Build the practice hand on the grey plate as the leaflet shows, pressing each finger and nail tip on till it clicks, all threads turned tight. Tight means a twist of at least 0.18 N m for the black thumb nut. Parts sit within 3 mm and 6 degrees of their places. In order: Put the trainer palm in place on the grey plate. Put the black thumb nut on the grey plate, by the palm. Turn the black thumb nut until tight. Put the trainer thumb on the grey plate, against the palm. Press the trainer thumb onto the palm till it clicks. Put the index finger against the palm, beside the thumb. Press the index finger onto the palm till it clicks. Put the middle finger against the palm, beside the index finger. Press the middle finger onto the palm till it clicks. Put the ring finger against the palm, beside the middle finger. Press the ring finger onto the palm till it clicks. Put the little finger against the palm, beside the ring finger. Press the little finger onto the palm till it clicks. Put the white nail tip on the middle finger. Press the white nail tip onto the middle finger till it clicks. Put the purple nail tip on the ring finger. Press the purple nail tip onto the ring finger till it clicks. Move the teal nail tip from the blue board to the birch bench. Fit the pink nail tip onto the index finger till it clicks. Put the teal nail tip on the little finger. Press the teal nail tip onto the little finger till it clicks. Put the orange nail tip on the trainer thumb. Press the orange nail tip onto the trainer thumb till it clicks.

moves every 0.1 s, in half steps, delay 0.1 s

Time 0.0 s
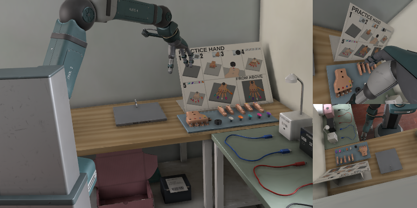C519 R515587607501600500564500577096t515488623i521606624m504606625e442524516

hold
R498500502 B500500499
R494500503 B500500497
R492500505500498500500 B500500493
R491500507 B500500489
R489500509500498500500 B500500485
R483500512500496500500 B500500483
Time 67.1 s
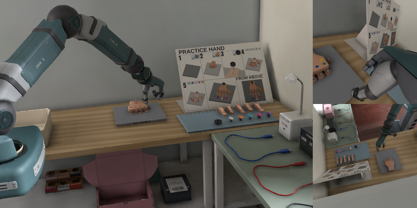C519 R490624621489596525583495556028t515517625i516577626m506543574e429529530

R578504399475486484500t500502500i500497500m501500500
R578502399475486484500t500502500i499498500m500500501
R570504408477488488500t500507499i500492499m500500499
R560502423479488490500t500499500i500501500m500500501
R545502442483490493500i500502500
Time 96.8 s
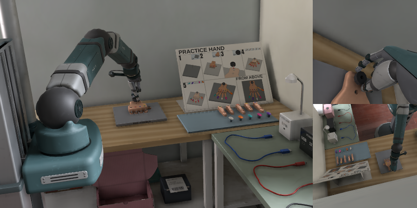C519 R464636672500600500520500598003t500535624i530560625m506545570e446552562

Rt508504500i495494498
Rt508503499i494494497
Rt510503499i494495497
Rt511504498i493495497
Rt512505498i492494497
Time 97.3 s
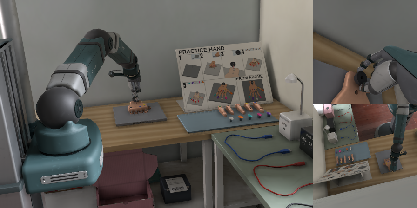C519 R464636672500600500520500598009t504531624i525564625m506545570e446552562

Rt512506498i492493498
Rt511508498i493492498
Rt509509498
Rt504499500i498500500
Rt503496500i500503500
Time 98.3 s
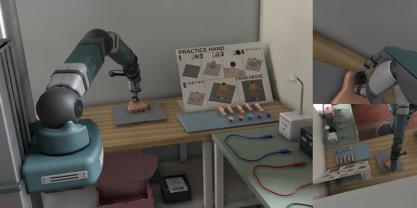C519 R464636672500600500520500598018t505524624i525569626m506545570e446552562

Rt492509499i507491499
Rt501510499i499491498
Rt508510499i495490498
Rt509506500i495492499
Ri495493499
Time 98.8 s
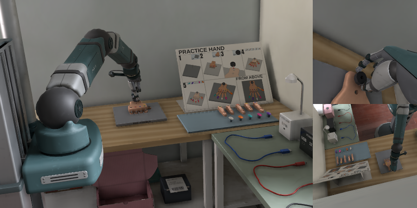C519 R464636672500600500520500598002t500535624i530560625m506545570e446552562

Rt508503500i495494498
Rt509503499i494495497
Rt510503499i493495497
Rt511504498i492495497
Rt512505498i492494498
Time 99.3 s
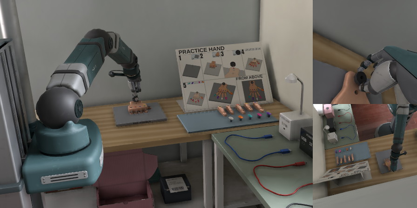C519 R464636672500600500520500598009t505530624i524565625m506545570e446552562

Rt512507498i493492498
Rt510508498
Rt505499500i496500500
Rt503497500i498502500
Rt502495499i499504499
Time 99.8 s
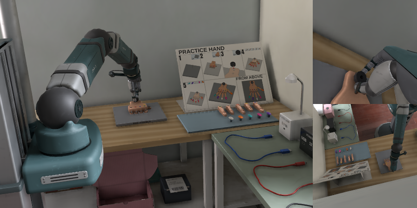C519 R464636672500600500520500598015t515526624i515568626m507545570e446552562

Rt499496499i501503499
Rt492499500i508501500
Rt485504500i514497500
Rt483508500i516493500
Rt488509500i510492500
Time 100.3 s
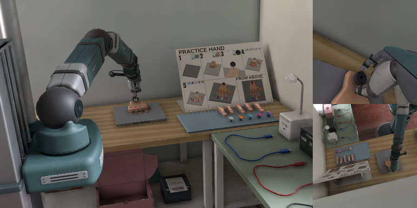C519 R464636672500600500520500598015t502526624i528567625m506545570e446552562

Rt497509500i502491499
Rt505510499i496490498
Rt508510499i494490498
Rt508505500i495493498
Rt508504500i494493498
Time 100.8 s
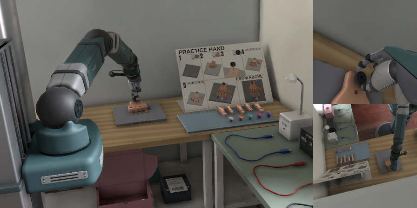C519 R464636672500600500520500598003t500535624i530561625m506545570e446552562

Rt509503500i494494498
Rt510503499i493494497
Rt512504498i493494497
Rt512504498i492493497
Rt512506498i492492497
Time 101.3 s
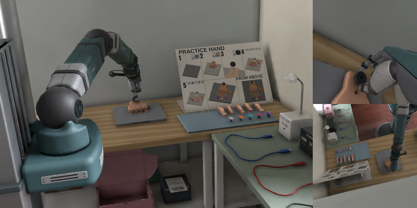C519 R464636672500600500520500598011t507530624i522566626m506545570e446552562

Rt511507498
Rt509509498i497491498
Rt504498500i498501500
Rt502495500i499504500
hold
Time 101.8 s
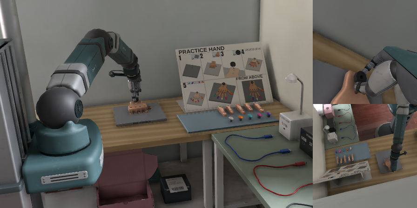C519 R464636672500600500520500598016t515526624i515569625m507545570e446552562

Rt495497500i505502500
Rt487501500i512499500
Rt483506500i516494500
Rt485509500i513492500
Rt494509499i506491499
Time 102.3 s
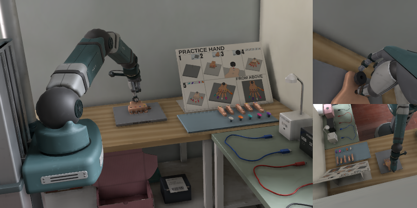C519 R464636672500600500520500598013t499528625i531566626m506545570e446552562

Rt503510499i498491498
Rt508510499i494490498
Rt508506500
Rt507504500i495493498
Rt508504500i495494498
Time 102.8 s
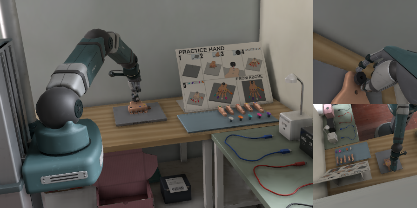C519 R464636672500600500520500598003t500535624i530560625m506545570e446552562

Rt508504499i494494497
Rt509504499i494494498
Rt510504498i494494497
Rt510505498i494494497
Rt510506498i495493497
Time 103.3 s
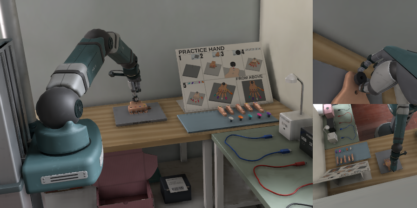C519 R464636672500600500520500598010t505530624i524565625m506545570e446552562

Ri496493498
Rt505508499
Rt503503499i499496499
Rt500497500i500502500
Rt500495500i501504500
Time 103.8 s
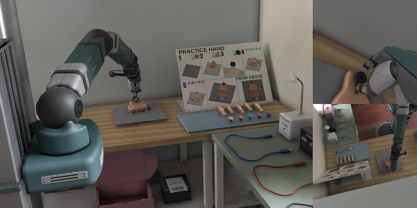C519 R464636672500600500520500598014t509527624i520567625m506545570e446552562

Rt501496500i499504500
Rt503497500i498503500
Rt505498500i496501500
Rt505499500i496501500
Rt499500500i500499500
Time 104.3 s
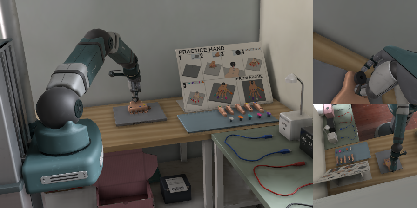C519 R464636672500600500520500598020t513523624i517571625m506545570e446552562

Rt501500501i498500500m500499504
Rt502500501
Rt503503500i498498500m500499504
Rt502506500i500495500
Ri500495500
